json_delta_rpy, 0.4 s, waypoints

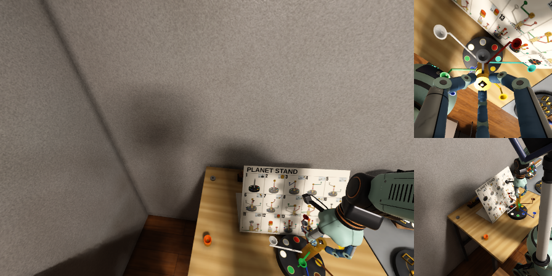R 273 -107 198, -1 0 -100, 19 -98 0, 27, tips 0 -22 145, 18 10 145, -19 10 146. Base. Camera 58 221 733, 79 10 -61, 12 -99 0

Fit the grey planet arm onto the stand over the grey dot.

{"arm": {"position": {"x": -0.3, "y": 0.1, "z": -10.8}, "rotation": {"roll": 0.0, "pitch": 0.1, "yaw": -2.5}, "grip": 0.08, "thumb": {"thumb_x": 0.0, "thumb_y": 6.6, "thumb_z": -2.8}, "index": {"index_x": -8.3, "index_y": -4.7, "index_z": -4.0}, "middle": {"middle_x": 10.2, "middle_y": -6.4, "middle_z": -4.3}}, "base": {"forward": 0.1, "left": 0.0, "turn_left": 0.0}}
